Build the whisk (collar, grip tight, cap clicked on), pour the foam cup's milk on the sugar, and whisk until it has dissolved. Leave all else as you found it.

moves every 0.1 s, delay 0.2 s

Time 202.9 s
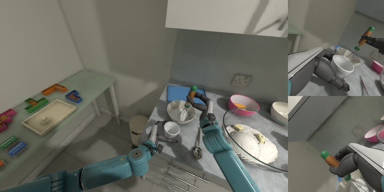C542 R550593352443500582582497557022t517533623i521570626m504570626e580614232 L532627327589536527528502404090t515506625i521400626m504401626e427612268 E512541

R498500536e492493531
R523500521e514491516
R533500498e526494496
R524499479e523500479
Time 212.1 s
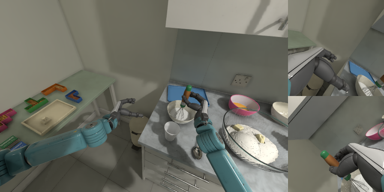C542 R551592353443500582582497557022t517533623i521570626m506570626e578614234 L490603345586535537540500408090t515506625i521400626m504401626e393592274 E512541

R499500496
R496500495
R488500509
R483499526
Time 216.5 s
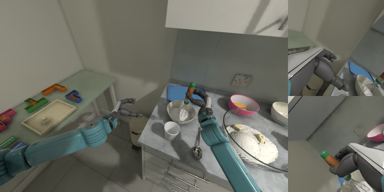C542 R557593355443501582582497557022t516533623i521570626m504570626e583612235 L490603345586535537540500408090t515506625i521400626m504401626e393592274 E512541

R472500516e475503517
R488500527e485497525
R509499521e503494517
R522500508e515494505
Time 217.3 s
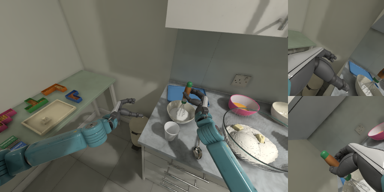C542 R554592360443500582582497557022t516533623i521570626m504570626e579612240 L490603345586535537540500408090t515506625i521400626m504401626e393592274 E512541

R500500500
hold
hold
R498500497
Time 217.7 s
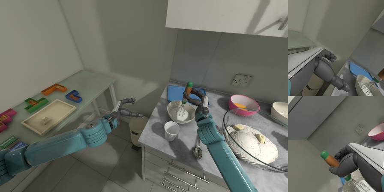C542 R554592360443500582582497557022t516533623i521570626m504570626e579612240 L490603345586535537540500408090t515506625i521400626m504401626e393592274 E512541

R490500484
R485500471
R504499478e508502481
R526499496e523494494
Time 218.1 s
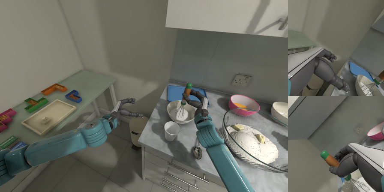C542 R551593354443501582582497557022t516533623i521570626m504570626e577614235 L490603345586535537540500408090t515506625i521400626m504401626e393592274 E512541

R523500522e515491517
R503501537e495493532
R475499527e476499527
R461499505e469505508
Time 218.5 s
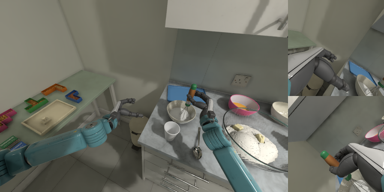C542 R556592362443500582582497557022t516533623i521570626m504570626e581611239 L490603345586535537540500408090t515506625i521400626m504401626e393592274 E512541

R471499478e481509485
R493500462e501509468
R521501470e522503472
R538500491e531495488
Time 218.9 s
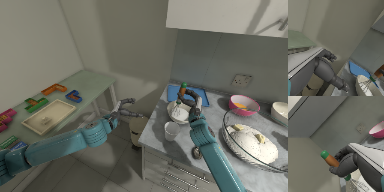C542 R548593353443501582582497557022t516533623i521570626m504570626e575614236 L490603345586534537540500408090t515506625i521400626m504401626e393592274 E512541

R531499519e521490513
R512499537e502490531
R483500531e481497530
R463500513e469504515
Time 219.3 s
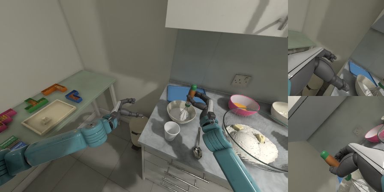C542 R557593361443500582582497557022t516533623i521570626m504570626e582612238 L490603345586535537540500408090t515506625i521400626m504401626e393592274 E512541

R466499485e477509491
R484500465e494510472
R512501470e514504473
R531500489e526497487
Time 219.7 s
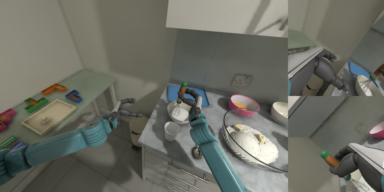C542 R547593354443501582582497557022t516533623i521570626m504570626e574614237 L490603345586534537540500408090t515506625i521400626m504401626e393592274 E512541

R530499511e521492506
R515500525e508492520
R493499525
R477500514
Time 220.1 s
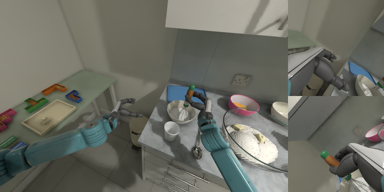C542 R556593358443500582582497557022t516533623i521570626m504570626e581612237 L490603345586535537540500408090t515506625i521400626m504401626e393592274 E512541

R475499494
R484500477
R505500470e510505474
R524500476e525499477
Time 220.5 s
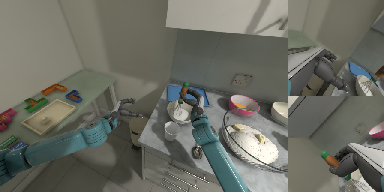C542 R548592355443501582582497557022t516533623i521570626m504570626e575614237 L490603345586534537540500408090t515506625i521400626m504401626e393592274 E512541

R531500502e525493498
R524499528e513490522
R498499537e492493532
R473500528e474499527
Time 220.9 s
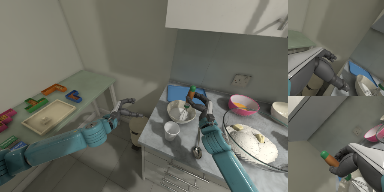C542 R558592357443500582582497557022t516533623i521570626m504570626e582612236 L490603345586535537540500408090t515506625i521400626m504401626e393592274 E512541

R463500500e471507505
R470499474e481511481
R497500463e504508469
R523500470e524501471
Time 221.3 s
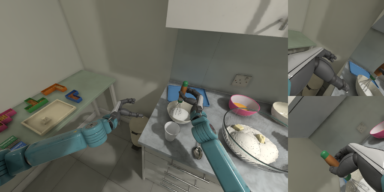C542 R546592358443501582582497557022t516533623i521570626m504570626e574614238 L490603345586535537540500408090t515506625i521400626m504401626e393592274 E512541

R536500496e529494492
R532500522e521490515
R507499536e499492530
R480500533e478497531
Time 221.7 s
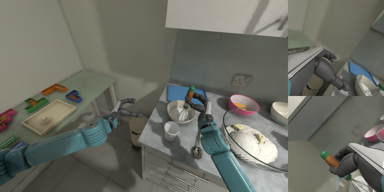C542 R558593357443500582582497557022t516533623i521570626m504570626e582612235 L490603345586535537540500408090t515506625i521400626m504401626e393592274 E512541

R464500508e471504512
R466500482e477510489
R490500469e497509475
R516499472e517503474
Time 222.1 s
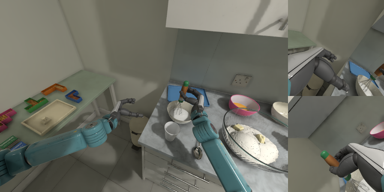C542 R546593358443500582582497557022t516533623i521570626m504570626e574613240 L490603345586534537540500408090t515506625i521400626m504401626e393592274 E512541

R530499490e525496488
R528500509e520492505
R510500521e504494517
R492499523e490497521
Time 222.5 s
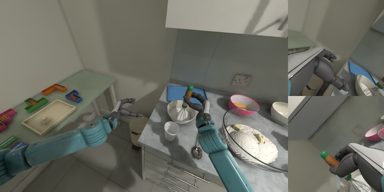C542 R555593355443501582582497557022t516533623i521570626m504570626e581613235 L490603345586535537540500408090t515506625i521400626m504401626e393592274 E512541

R488499514e489499515
R495500505
hold
hold
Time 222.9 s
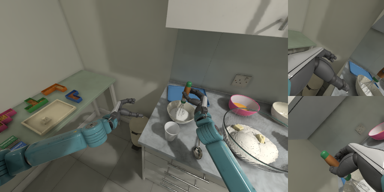C542 R553592361443500582582497557022t516533623i521570626m504570626e578612240 L490603345586535537540500408090t515506625i521400626m504401626e393592274 E512541

hold
hold
hold
R501500503
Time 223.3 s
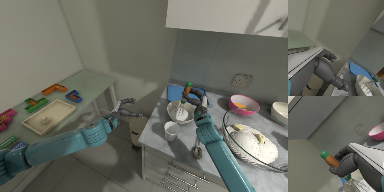C542 R553593361443500582582497557022t516533623i521570626m504570626e578612240 L490603345586535537540500408090t515506625i521400626m504401626e393592274 E512541

R504500504
R513499491
R518499475
R499500468
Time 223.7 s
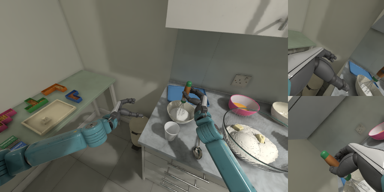C542 R557593359443501582582497557022t516533623i521570626m504570626e580612239 L490603345586535537540500408090t515506625i521400626m504401626e393592274 E512541

R473500475e485509481
R462500501e473507505
R470499526e473500526
R498499536e491493532
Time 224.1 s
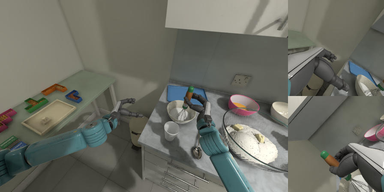C542 R547593354443500583582497556022t516533623i521570626m504570626e577615233 L490603345586534537540500408090t515506625i521400626m504401626e393592274 E512541

R524500529e513489524
R537500503e529493500
R532499478e530498478
R507500465e513505468
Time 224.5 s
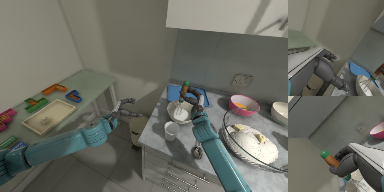C542 R556592360443500582582497557022t516533623i521570626m504570626e579612241 L490603345586535537540500408090t515506625i521400626m504401626e393592274 E512541

R480500467e490510474
R464500492e473509497
R466499519e469503520
R489499535e485495532
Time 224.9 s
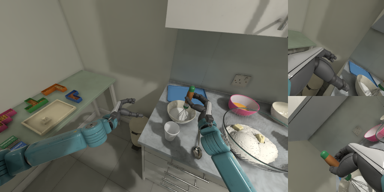C542 R548592353443500582582497557022t516533623i521570626m504570626e578615233 L490603345586535537540500408090t515506625i521400626m504401626e393592275 E512541

R515500534e506490528
R531500511e522492507
R530500484e527498483
R512500470e516504473
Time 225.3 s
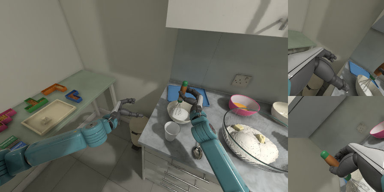C542 R554593361443501582582497557022t516533623i521570626m504570626e577612241 L490603345586535537540500408090t515506625i521400626m504401626e393592274 E512541

R492500472e499507476
R476500489e484506493
R473500508e477503510
R487500522e485498521
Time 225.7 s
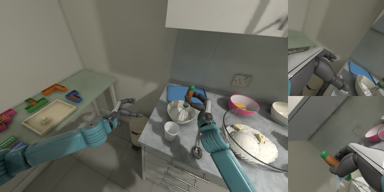C542 R551593353443501582582497557022t516533623i521570626m504570626e578614234 L490603345586535537540500408090t515506625i521400626m504401626e393592274 E512541

R506499526e500493523
R526499515e518492511
R535500498e527494495
R520500476e520501477
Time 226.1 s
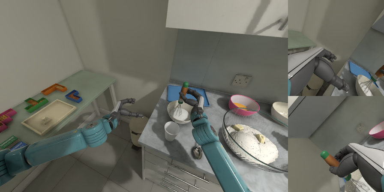C542 R554592361443500582582497557022t516533623i521570626m504570626e577612241 L490603345586535537540500408090t515506625i521400626m504401626e393592274 E512541

R495500464e503507469
R471500477e482510483
R461500502e469507506
R475499527e475500527
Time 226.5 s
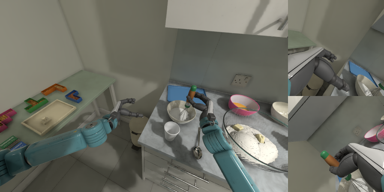C542 R553593351443501582582497557022t516533623i521570626m504570626e580614232 L490603345586535537540500408090t515506625i521400626m504401626e393592275 E512541

R499499539e492492534
R525500525e515490520
R539500502e530492498
R529500476e527499477
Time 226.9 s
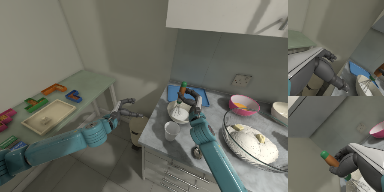C542 R550592362443500582582497557022t516533623i521570626m504570626e576612242 L490603345586535537540500408090t515506625i521400626m504401626e393592274 E512541

R506499462e512506466
R477500472e489510478
R462500494e471509499
R469500521e472502521
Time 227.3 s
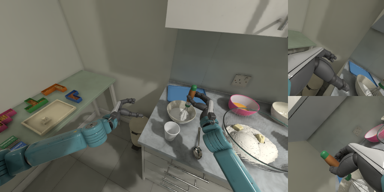C542 R552593351443501582582497557022t516533623i521570626m504570626e581614232 L490603345586535537540500408090t515506625i521400626m504401626e393592275 E512541

R490499537e485494533
R516499527e507491522
R532500506e524493502
R528500483e526498483
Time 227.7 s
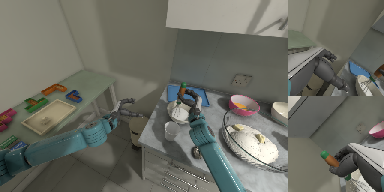C542 R551593362443500582582497557022t516533623i521570626m504570626e574613241 L490603345586535537540500408090t515506625i521400626m504401626e393592274 E512541

R512500472e515503475
R491500479e498506483
R478500492e485506496
R482499500
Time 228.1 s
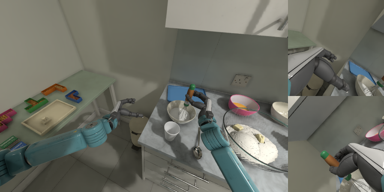C542 R553593354443501582582497557022t516533623i521570626m504570626e581613234 L490603345586535537540500408090t515506625i521400626m504401626e393592274 E512541

hold
hold
hold
hold
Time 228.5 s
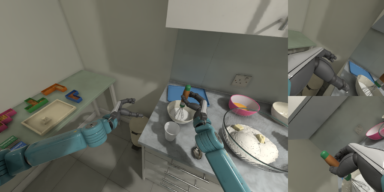C542 R550592354443500582582497557022t516533623i521570626m504570626e577614234 L490603345586535537540500408090t515506625i521400626m504401626e393592274 E512541

R499500500
hold
hold
hold
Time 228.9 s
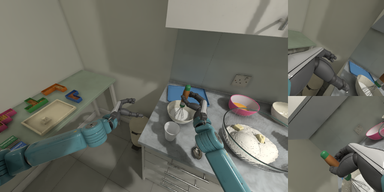C542 R550592354443500582582497557022t516533623i521570626m504570626e577614234 L490603345586535537540500408090t515506625i521400626m504401626e393592274 E512541

hold
hold
hold
hold
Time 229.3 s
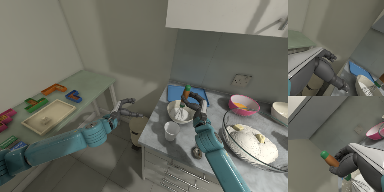C542 R550592354443500582582497557022t516533623i521570626m504570626e577614234 L490603345586535537540500408090t515506625i521400626m504401626e393592274 E512541

hold
hold
hold
hold
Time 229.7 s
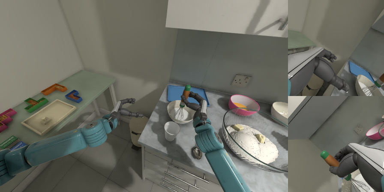C542 R550592354443500582582497557022t516533623i521570626m504570626e577614234 L490603345586535537540500408090t515506625i521400626m504401626e393592274 E512541

hold
hold
hold
hold
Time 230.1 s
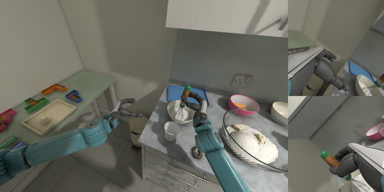C542 R550592354443500582582497557022t516533623i521570626m504570626e577614234 L490603345586535537540500408090t515506625i521400626m504401626e393592274 E512541

hold
hold
hold
hold
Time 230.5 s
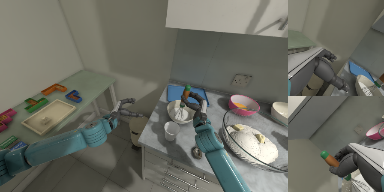C542 R550592354443500582582497557022t516533623i521570626m504570626e577614234 L490603345586535537540500408090t515506625i521400626m504401626e393592274 E512541

hold
hold
hold
hold
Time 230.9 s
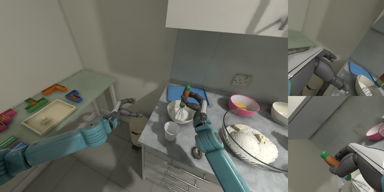C542 R550592354443500582582497557022t516533623i521570626m504570626e577614234 L490603345586535537540500408090t515506625i521400626m504401626e393592274 E512541

hold
hold
hold
hold
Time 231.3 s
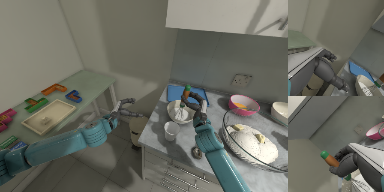C542 R550592354443500582582497557022t516533623i521570626m504570626e577614234 L490603345586535537540500408090t515506625i521400626m504401626e393592274 E512541

hold
hold
hold
R502500502
